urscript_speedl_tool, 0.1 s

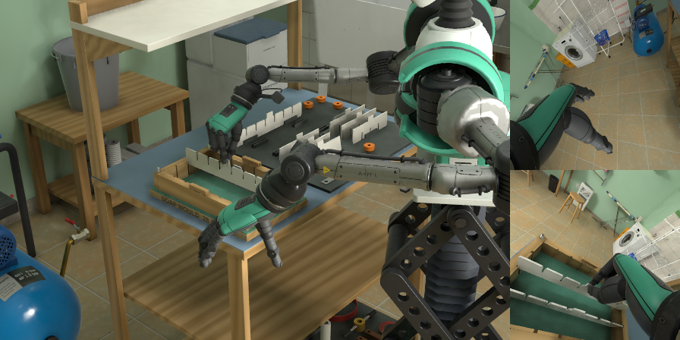R -101 908 1791, -8 99 -8, -75 -11 -65, 0, tips 15 39 124, 17 52 126, 7 45 65, -10 42 58, -22 41 52. L -43 764 1135, 0 100 0, 98 0 -22, 96, tips 15 12 123, 21 -106 124, 4 -106 125, -13 -107 122, -28 -104 102. Base. Camera 1833, -1 47 88, 100 3 0

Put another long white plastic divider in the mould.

speedl(in_tool([0.000, -0.003, 0.022, 0.00, 0.00, 0.00]), a=5) # right
rq_move(255) # right
set_thumb([0.000, 0.000, 0.000]) # right
set_index([0.000, 0.000, 0.000]) # right
set_middle([0.000, 0.000, 0.000]) # right
set_ring([0.000, 0.000, 0.000]) # right
set_little([0.000, 0.000, 0.000]) # right
speedl(in_tool([0.000, 0.000, 0.000, 0.00, 0.00, 0.00]), a=5) # left
rq_move(0) # left
set_thumb([0.000, 0.000, 0.000]) # left
set_index([0.000, 0.000, 0.000]) # left
set_middle([0.000, 0.000, 0.000]) # left
set_ring([0.000, 0.000, 0.000]) # left
set_little([0.000, 0.000, 0.000]) # left
set_base([0.000, 0.000, 0.00])
